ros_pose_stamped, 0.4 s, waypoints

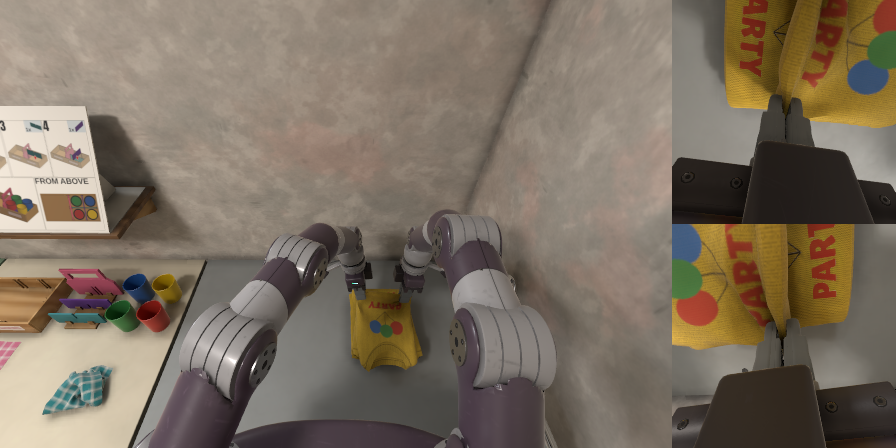R 510 -201 899, -11 7 -99, 99 0 -11, 7. L 516 -73 902, -9 -21 -97, -100 2 9, 6. Base. Camera 26 -1 1667, 72 0 -70, 0 -100 0
right_pose: {position: {x: 0.5095, y: -0.2009, z: 0.8989}, orientation: {x: -0.705, y: -0.706, z: 0.016, w: 0.064}}
right_gripper: {position: 0.0068}
left_pose: {position: {x: 0.5158, y: -0.0729, z: 0.9020}, orientation: {x: 0.697, y: -0.708, z: 0.040, w: 0.106}}
left_gripper: {position: 0.0057}
base: {forward: 0.0000, left: 0.0000, turn_left: 0.000}

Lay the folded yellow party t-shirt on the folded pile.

right_pose: {position: {x: 0.5250, y: -0.2026, z: 0.8885}, orientation: {x: -0.707, y: -0.703, z: 0.002, w: 0.073}}
right_gripper: {position: 0.0044}
left_pose: {position: {x: 0.5318, y: -0.0738, z: 0.8912}, orientation: {x: 0.699, y: -0.708, z: 0.031, w: 0.099}}
left_gripper: {position: 0.0044}
